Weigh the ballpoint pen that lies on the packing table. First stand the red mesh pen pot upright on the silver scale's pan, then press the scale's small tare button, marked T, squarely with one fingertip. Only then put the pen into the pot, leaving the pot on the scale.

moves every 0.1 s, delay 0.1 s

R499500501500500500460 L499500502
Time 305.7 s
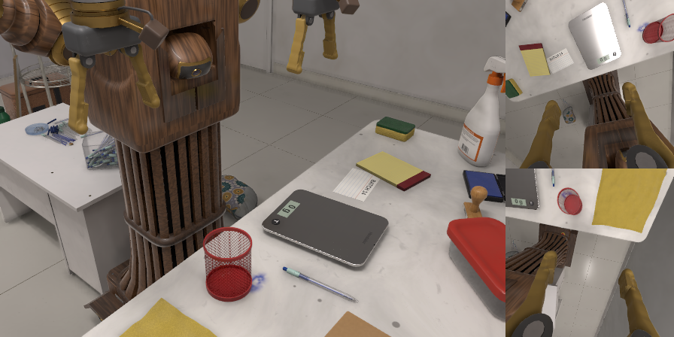C532 R455565391500600499432500427100e378518407 L531568458500600501432501427100e507484529

R500502501500500500460 L500498503
R504508501500500500460 L503497506
R511520499500500500460 L509495513
R519533498500500500469 L516492520
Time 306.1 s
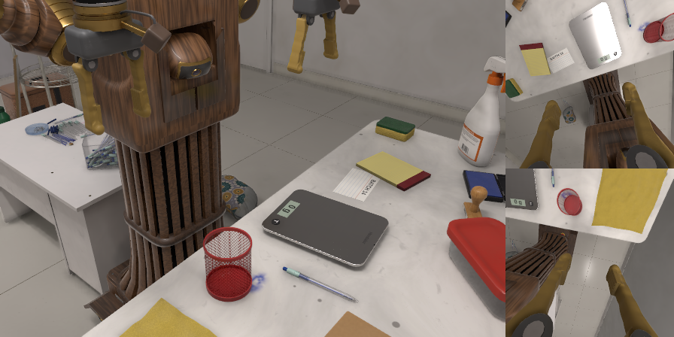C532 R457568391500600499432500426040e379518407 L532568459500600501432500427100e508484530

R526545496 L522489526
R530553495e548504484 L525488528
R532557495e552508483 L522489526
R533559494e556512483 L516491520
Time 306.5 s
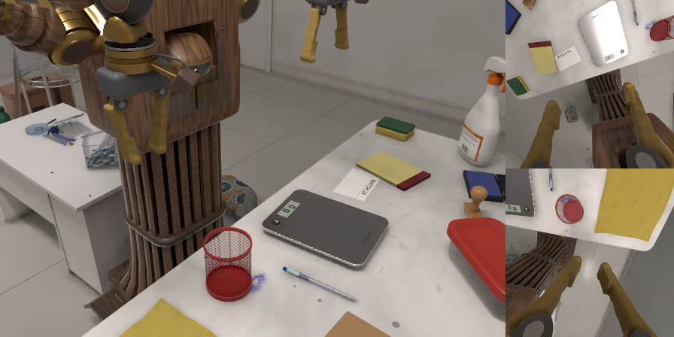C532 R466583389500600500432499426028e389519403 L539565467500600500432500427100e511482537

R534559495e559514485 L509494513
R534559494e561519486 L505497508
R534558495e561522488
R532556495e559525490 L500499502
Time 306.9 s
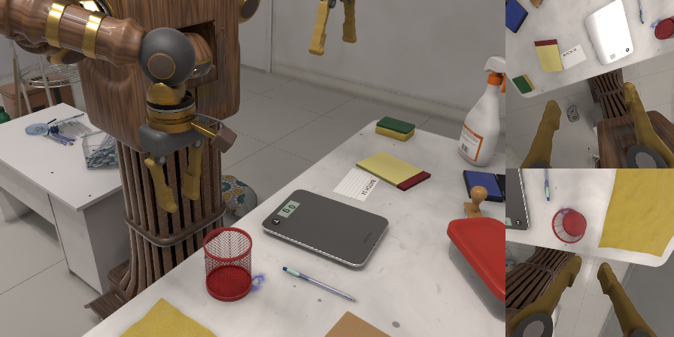C532 R479604386499600500432499426028e403523400 L542563471500600500432500427100e512482540

R527547496e553526492
R520535497 L498499501
R512522498
hold
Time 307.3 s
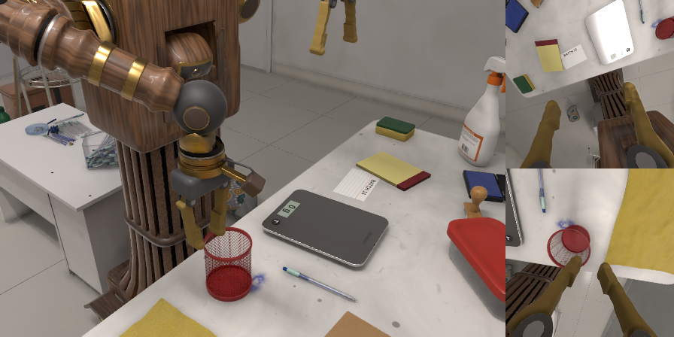C532 R485615385500600500432500426028e414528398 L542563470500600501432500427100e512482540

hold
R500500501
hold
hold
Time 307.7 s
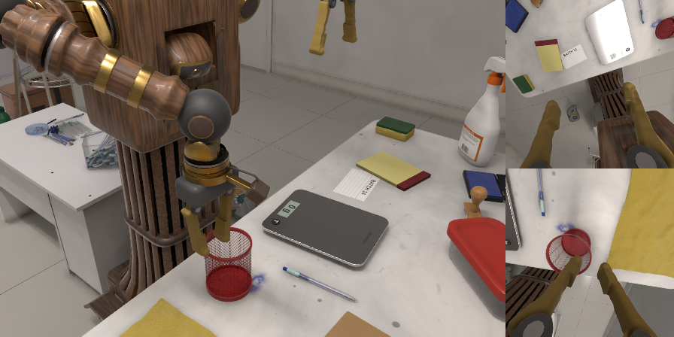C532 R486617385500600500432500426028e415529398 L542563470500600501432500427100e512482540

hold
hold
R497498502 L498499502
L498498502
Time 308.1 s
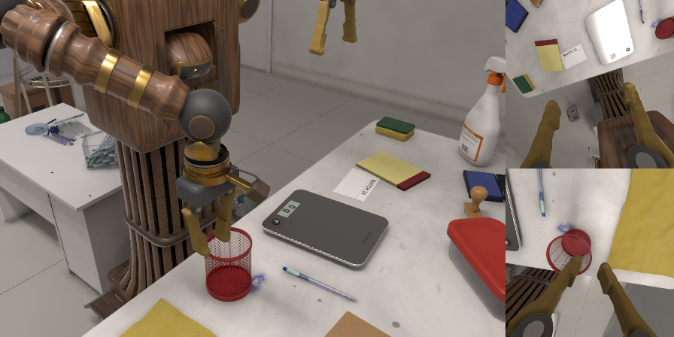C532 R486616385500600500432500426028e415529398 L542563471500600501432500427100e512482540

hold
R497498501 L498498502
hold
hold
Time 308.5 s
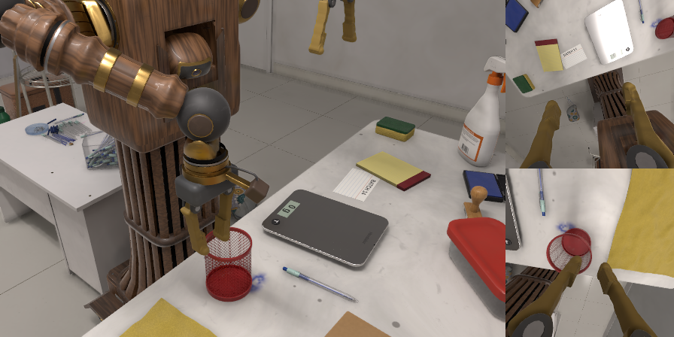C532 R486616385500600500432500426028e414528398 L542563471500600501432500427100e512481540

R498509502501501501500
R498519502
R498527501
R498528501
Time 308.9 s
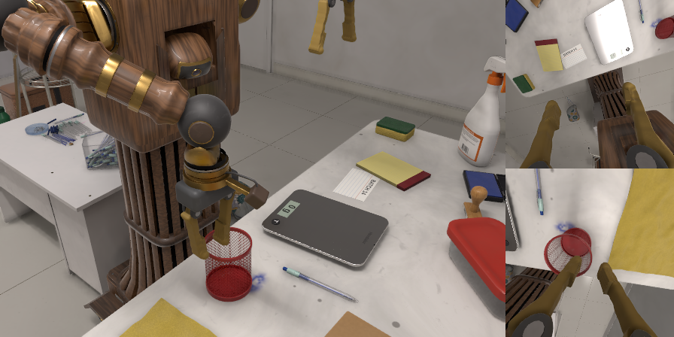C532 R486621385499600501432500427028e416530397 L542563471500600501432500427100e512481540

R498523501
R498517502
hold
R498504501
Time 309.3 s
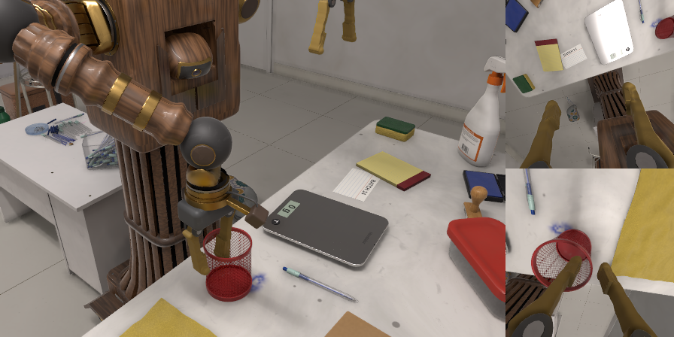C532 R485627385499600501432500427028e418533397 L542563471500600501432500427100e512481540

hold
hold
hold
R498499501500500500472
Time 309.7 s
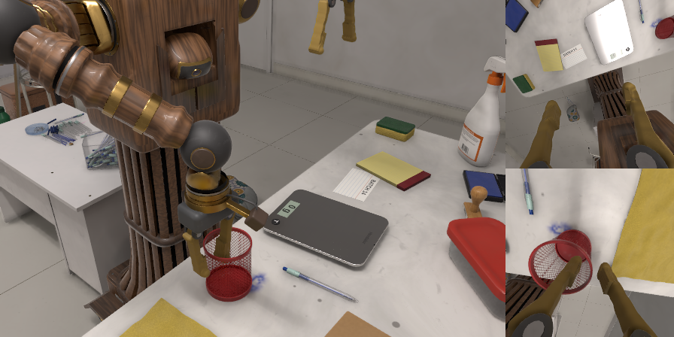C532 R485628385500600501432500427028e418533397 L542563471500600501432500427100e512481540

hold
hold
hold
hold
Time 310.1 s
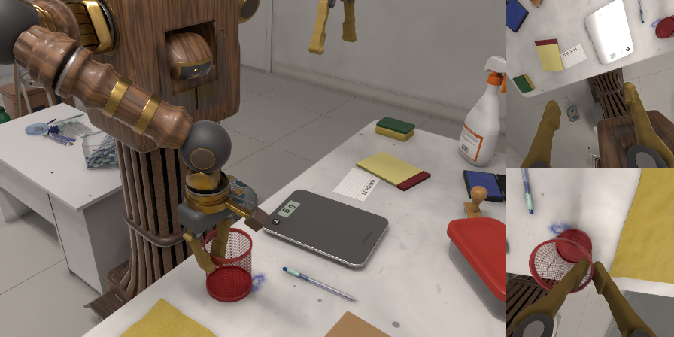C532 R485628385500600501432500427004e418533397 L542563471500600501432500427100e512481540

hold
R499498501
R499494501
R501488503e511506500
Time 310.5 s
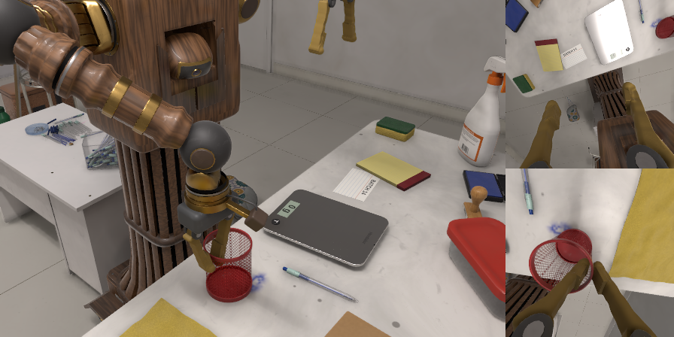C532 R485627385499600501432500427004e418533397 L542563471500600501432500427100e512481540

R511482510e520502503
R524479520e530501506
R538480529e545500510
R548483535e554502514
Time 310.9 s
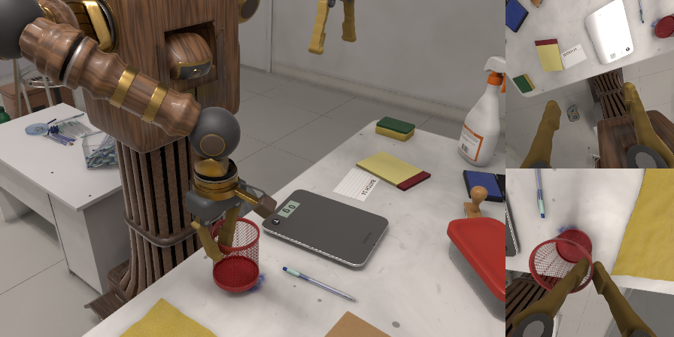C532 R492622390499600501432500427004e423531398 L542563471500600501432500427100e512482540

R552487538e559506517
R553490540e561509520
R554491541e560512523
R554492541e559516525
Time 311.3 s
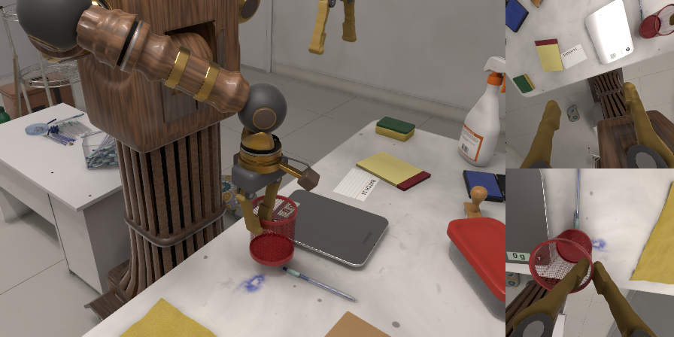C532 R511618403499600501432500427004e439529404 L542563471500600501432500427100e512481540

R554494542e558520528
R554496541
R552498540
R547500537
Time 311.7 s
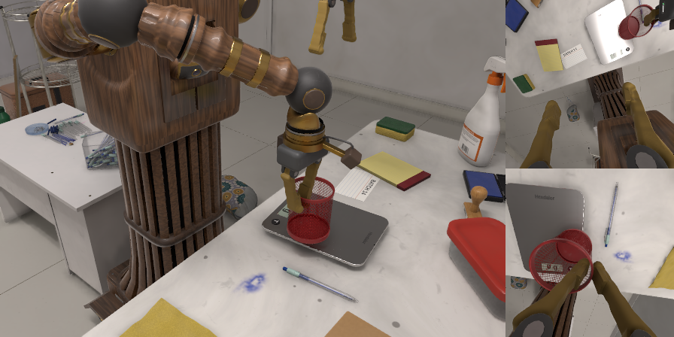C532 R527618414499600501432500427004e455532413 L542563471500600501432500427100e512481540

R536503529
R524504521
R512504512
hold
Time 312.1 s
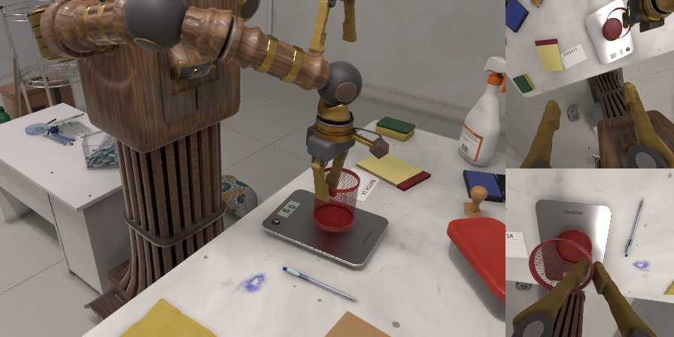C532 R537619422499600501432500427004e464536421 L542563471500600501432500427100e512481540

hold
hold
hold
hold
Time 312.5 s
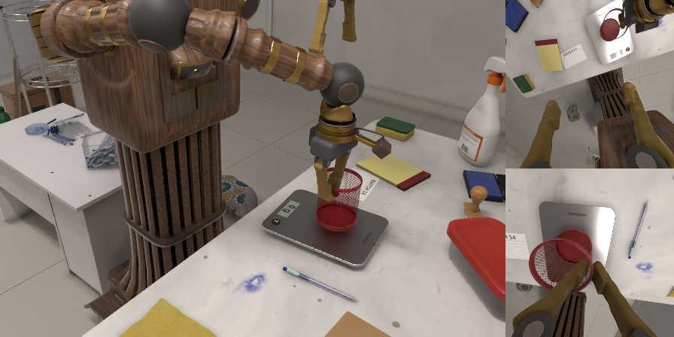C532 R538619422499600501432500427004e464536421 L542563471500600501432500427100e512481540

R498505501
R498510501
R498512501
R498509501
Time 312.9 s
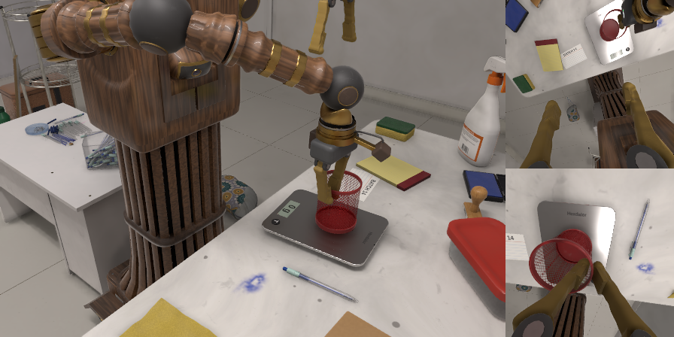C532 R538622422499600501432500427004e465537421 L542563471500600501432500427100e512481540

hold
R498501501
hold
hold
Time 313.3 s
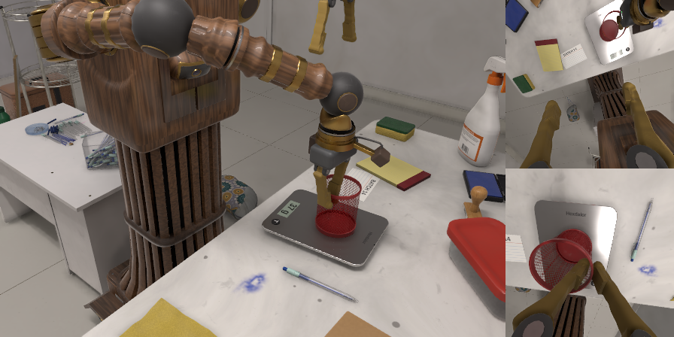C532 R538623422499600501432500427004e465538421 L542563471500600501432500427100e512481540

R498499501499500500500
R498499501499500500522
hold
hold
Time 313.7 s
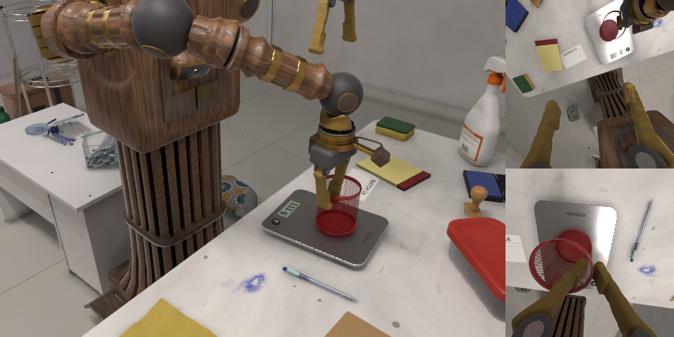C532 R538623422499600500432500427028e465538421 L542563471500600501432500427100e512481540

hold
hold
R498494501
R497488502e505511502
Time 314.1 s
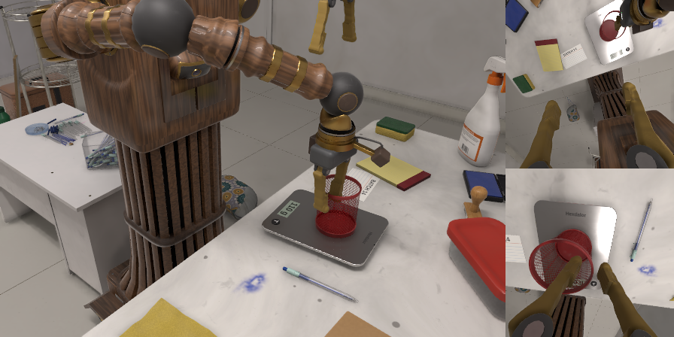C532 R538623422499600500432500427028e465538421 L542563471500600501432500427100e512481540

R495474503e500502500
R489463507
R474466516501500499500
R460479526
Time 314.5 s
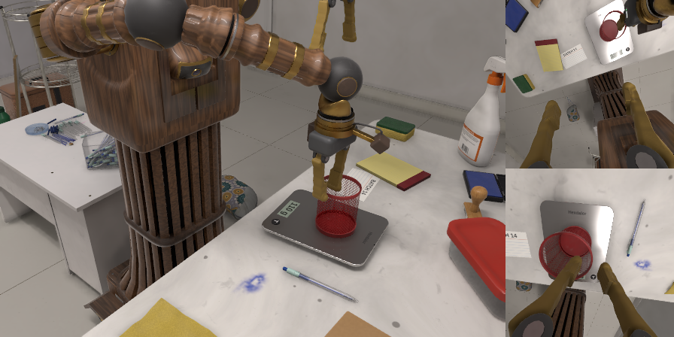C532 R534613425500600501432501427028e462532420 L542563471500600501432500427100e512481540

R452504531502500498500
R454527530502500498500e485502486
R464545524e496520488
R475553517502500499500
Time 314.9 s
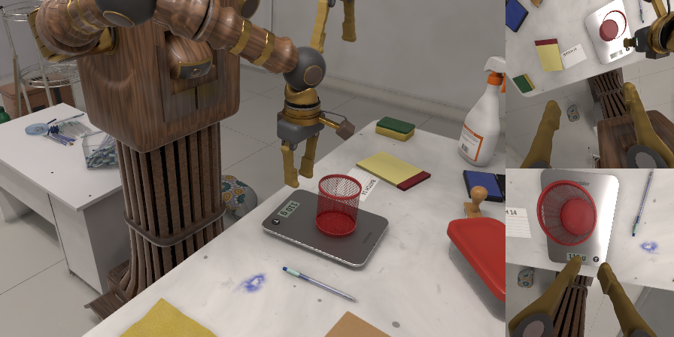C532 R521621433502600502432503427028e454526415 L542563471500600501432500427100e512481540

R485547510
R492535506501500499500
R496520503
hold
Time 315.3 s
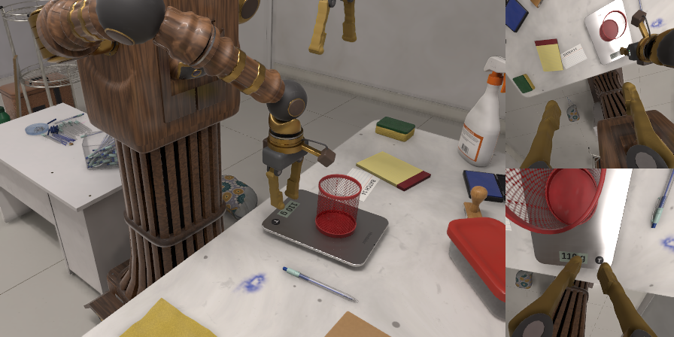C532 R518632435503600503432505427028e456532414 L542563471500600501432500427100e512482540

hold
hold
hold
R498511502
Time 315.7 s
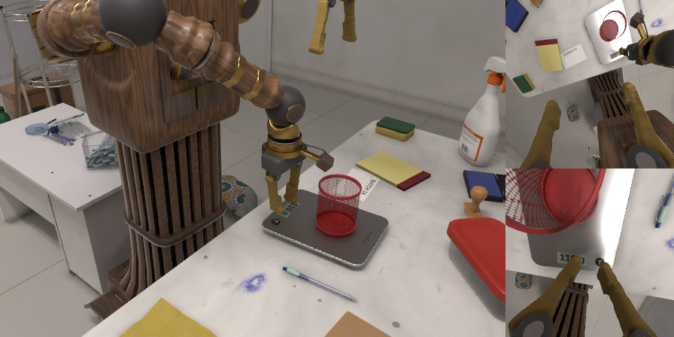C532 R518633435503600503432505427028e456532414 L542563471500600501432500427100e512482540

R498521502500499499500
R497526502e509529498
R498523502e508528498
R498516501
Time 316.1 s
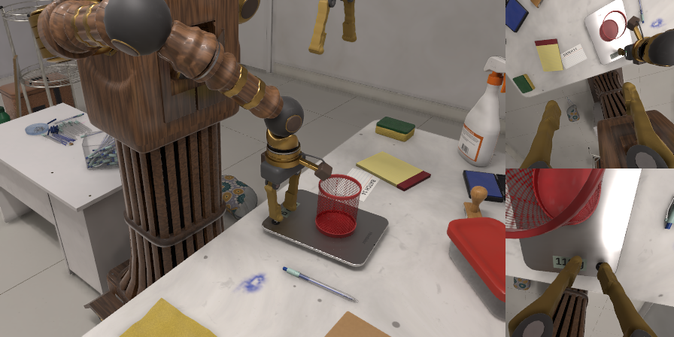C532 R518640435504600504432505427028e458537414 L542563471500600501432500427100e512481540

R499511501500500500500
R499509501
hold
hold
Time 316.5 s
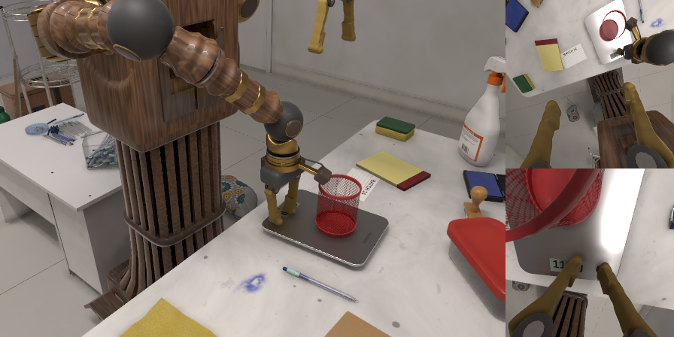C532 R518641435503600503432504427028e459537415 L541563471500600500432500427100e512481540

hold
R499512501
R499514501
R499515501
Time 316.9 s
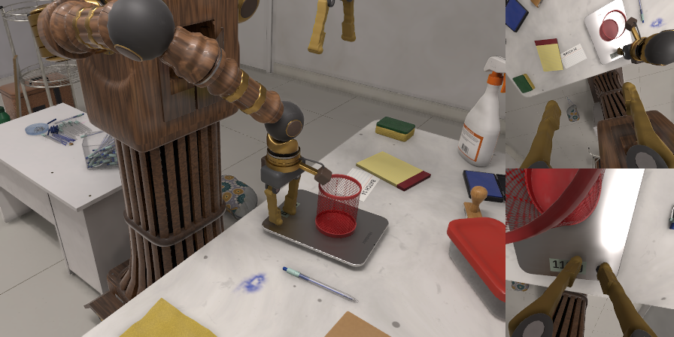C532 R518641435503600503432504427028e459538415 L541563471500600500432500427100e512481540

hold
hold
R499518501
R499520501
